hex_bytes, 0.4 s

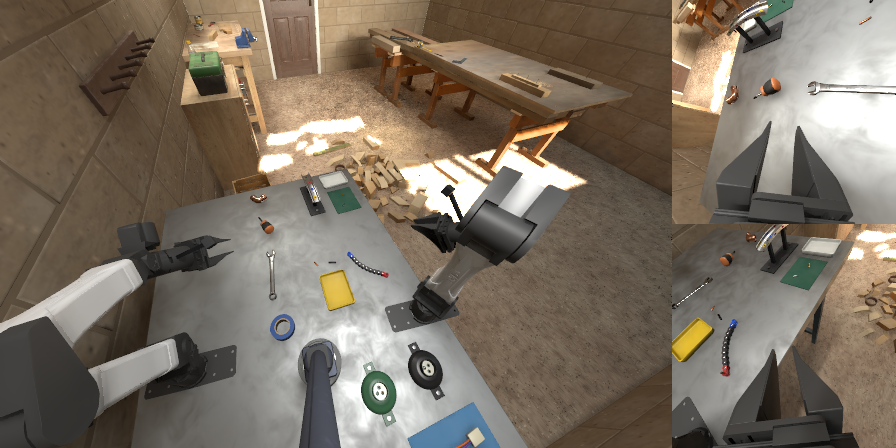R 244 527 433, -69 60 39, 50 2 86, 22. L -308 533 353, 39 64 66, 24 62 -74, 32. Camera 640, 0 77 63, 100 0 0

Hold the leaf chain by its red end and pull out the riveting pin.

7966CC81E8F27426A2B4AB4A95C9996AC9DAE3B916
